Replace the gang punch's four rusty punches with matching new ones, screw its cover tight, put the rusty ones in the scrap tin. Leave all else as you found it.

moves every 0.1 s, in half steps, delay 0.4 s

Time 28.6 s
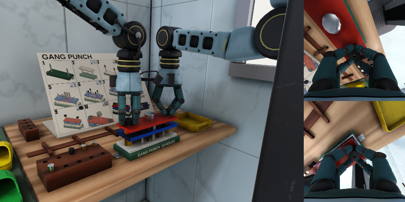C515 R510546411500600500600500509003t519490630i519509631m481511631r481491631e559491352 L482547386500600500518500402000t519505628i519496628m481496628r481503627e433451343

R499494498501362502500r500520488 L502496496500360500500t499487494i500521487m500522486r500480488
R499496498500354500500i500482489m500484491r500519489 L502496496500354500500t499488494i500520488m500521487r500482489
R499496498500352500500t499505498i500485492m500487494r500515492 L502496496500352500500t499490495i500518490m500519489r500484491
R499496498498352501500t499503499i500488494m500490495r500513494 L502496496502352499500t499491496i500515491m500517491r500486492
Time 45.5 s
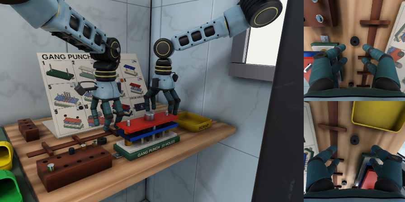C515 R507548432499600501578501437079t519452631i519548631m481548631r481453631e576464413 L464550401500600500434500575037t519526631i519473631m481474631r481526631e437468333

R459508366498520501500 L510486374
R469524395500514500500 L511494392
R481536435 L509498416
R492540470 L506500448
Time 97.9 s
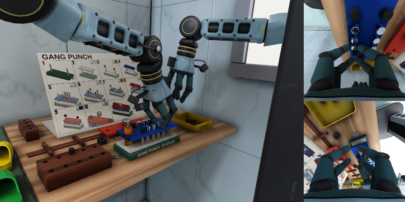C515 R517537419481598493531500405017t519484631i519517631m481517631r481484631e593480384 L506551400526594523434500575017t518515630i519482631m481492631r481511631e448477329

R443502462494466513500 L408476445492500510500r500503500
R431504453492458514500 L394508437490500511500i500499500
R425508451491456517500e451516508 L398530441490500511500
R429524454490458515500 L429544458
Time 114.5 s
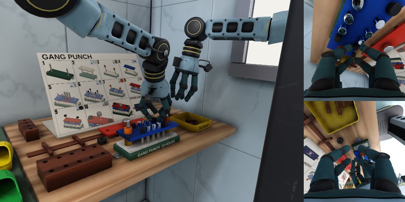C515 R522537424481598494532500405017t519483632i519516631m481516631r481483631e596478385 L502550413508594534403500525015t519519631i519488630m481491630r481509630e454474335

R377500504508470486500 L399470446479536508500i500499500m500498500
R369500505508468486500e365514539 L390486442477540509500i500499500r500501500
R368498503509468488500e360504533 L388494438477542511500m500499500
R370506504509468488500 L389496437478542513500
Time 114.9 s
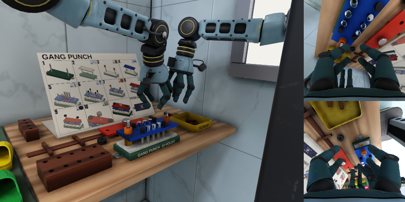C515 R514538424485599493538500407072t519455631i519543631m481544631r481456631e585480389 L498537411509595531404499529022t519519631i519482631m481482631r481518631e444471334

R376518503510468489500 L389496437478542513500
R395544503511474491500 L389496437479540515500
R425572502509482495500 L390496439480540514500
R458584499505490497500 L403498445483534515500
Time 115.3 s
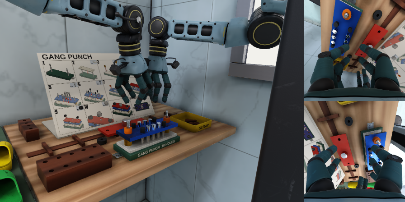C515 R493538425494600495554499416077t519453631i519546631m481546631r481454631e563482396 L481535401509598518413499549023t519519631i519481631m481480631r481519631e431467329

R483576498 L426498457486528513500
R496552498 L453498472491518508500
R503528498 L478498485
L491498493497504502500
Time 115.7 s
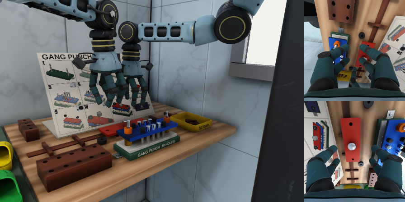C515 R477546426500600499565499424077t519453631i519546631m481547631r481453631e545479396 L463534391504600506426500568023t519519631i519481631m481480631r481519631e421462323

R503502498501500502500
hold
R502500499
hold
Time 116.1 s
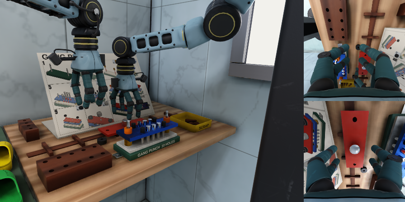C515 R475554426500600500566500425077t519453631i519546631m481547631r481453631e542478395 L455534387501600500434500575023t519519631i519481631m481480631r481519631e419461321

hold
L503500498
hold
hold
hold
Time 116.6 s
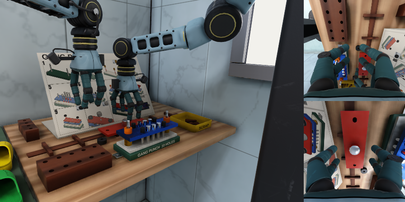C515 R475555426500600500566500425077t519453631i519546631m481547631r481453631e543479395 L455534387500600500434500575023t519519631i519481631m481480631r481519631e419461322

R503512498
R503528498500502500500
R502544496
R501550497
R501548497
R502540499
R501526497
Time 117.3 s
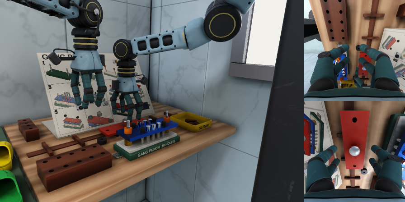C515 R476557426500600500566500425077t519453631i519546631m481547631r481453631e541478395 L455534387500600500434500575023t519519631i519481631m481480631r481519631e419461322

Rt500506500i500494500m500494500r500506500
R502504499t500511500m500490500
Rt500506500m500490500
R503500498t500505500i500494500m500495500r500505500
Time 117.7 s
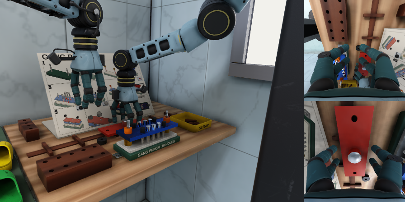C515 R476565426500600500565500424077t519453631i519546631m481547631r481453631e537477393 L455534387500600500434500575023t519519631i519481631m481480631r481519631e419461322

Rt500499500i500499500m500501500r500505500
Rt500508499i500488499m500488499r500512499
Rt500526495i500463491m500462490r500537491
Rt500540486i500444475m500443474r500555475
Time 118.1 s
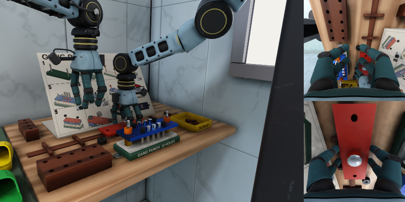C515 R476566426500600500565500424066t519460631i519541631m481541631r481459631e536477393 L455534387500600500434500575023t519519631i519481631m481480631r481519631e419461322

Rt500542485i500441471m500441470r500558471
Rt500537488i500446477m500446476r500553477
Rt500532491i500451482m500451481r500547482
R503496498t500528493i500456486m500456485r500542486
Rt500525495i500460489m500460488r500538489
Rt500524495i500462490m500462489r500536490
Rt500523496i500463491m500463491r500535491
Ri500464491m500464491r500534491
hold
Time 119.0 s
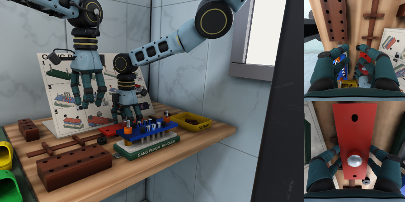C515 R476567426500600500565500424061t519462630i519540631m481539631r481462631e536477393 L455534387500600500434500575023t519519631i519481631m481480631r481519631e419461322

Ri500463491m500463490
hold
R502496496
R502490496
R502478496
R502454499
R502428499
R504398495
R509378488
